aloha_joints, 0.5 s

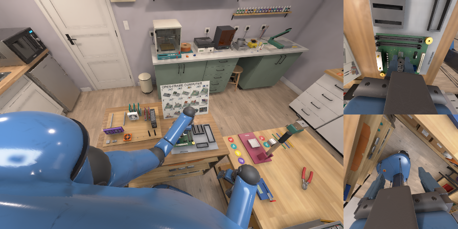R joints 6 -20 132 0 -112 9, 300 -240 955, 0 0 -100, -26 -97 0, 94. L joints -17 22 82 0 -104 -53, 545 75 943, 0 0 -100, -94 -35 0, 20. Torso joints 785. Base. Head 20 52. Camera 101 26 1703, 58 21 -79, 34 -94 0
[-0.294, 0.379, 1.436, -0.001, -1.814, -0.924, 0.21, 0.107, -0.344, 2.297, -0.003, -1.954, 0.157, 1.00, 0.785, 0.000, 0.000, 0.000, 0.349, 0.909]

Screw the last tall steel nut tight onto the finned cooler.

[-0.293, 0.380, 1.436, 0.000, -1.816, -1.939, 0.00, 0.107, -0.344, 2.297, -0.003, -1.953, 0.157, 1.00, 0.785, 0.000, 0.000, 0.000, 0.347, 0.909]
